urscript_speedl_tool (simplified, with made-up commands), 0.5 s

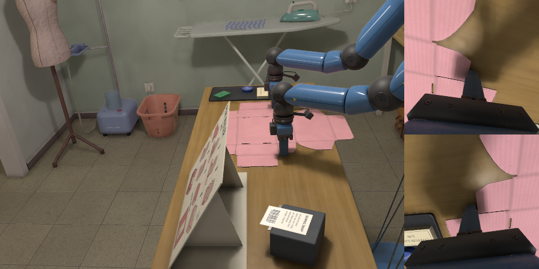R 250 737 1566, 0 100 1, -6 1 -100, 0. L 217 737 1180, 1 100 -1, -5 -1 -100, 0. Base. Camera 749, -5 48 88, 100 10 0

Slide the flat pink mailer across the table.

right: speedl(in_tool([-0.049, -0.014, -0.013, 0.01, 0.00, -0.03]), a=5)
right: rq_move(253)
left: speedl(in_tool([-0.006, 0.011, -0.045, 0.02, -0.08, -0.07]), a=5)
left: rq_move(255)
set_base([0.001, 0.000, 0.000])
